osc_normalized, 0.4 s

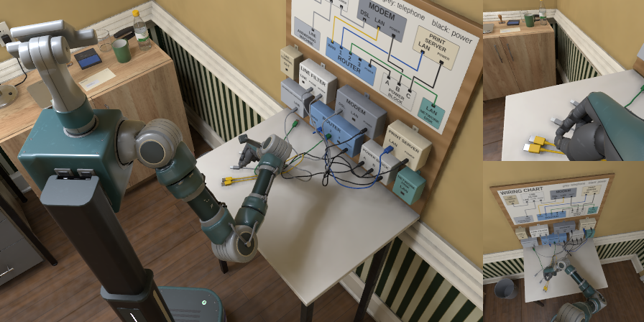R 329 -317 95, -14 53 -84, 99 10 -10, 0, tips 15 42 123, 17 54 126, 6 44 68, -10 41 61, -21 41 55. Base. Camera -626 -485 1248, 64 11 -76, 8 -99 -8

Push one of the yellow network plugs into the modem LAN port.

[-0.022, 0.088, -0.213, 0.194, -0.105, 0.256, 1.00, 0.000, 0.000, 0.000, 0.000, 0.000, 0.000, 0.000, 0.000, 0.000, 0.000, 0.000, 0.000, 0.000, 0.000, 0.000, 0.000, 0.000, 0.000]
